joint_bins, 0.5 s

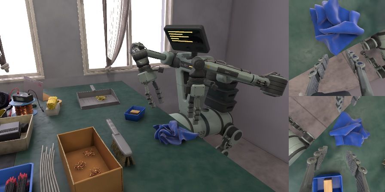R joints 106 -7 -94 66 126 -76 -48, 471 252 881, -22 34 -91, 87 50 -3, 61. L joints 92 93 -74 120 99 -105 11, 377 424 852, 0 0 -100, -31 -95 0, 56. Torso joints 239. Camera 928 1109 1244, -39 -86 -32, -91 41 0

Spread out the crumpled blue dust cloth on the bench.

116 114 121 116 126 136 111 133 121 134 122 132 122 140 125 122 127
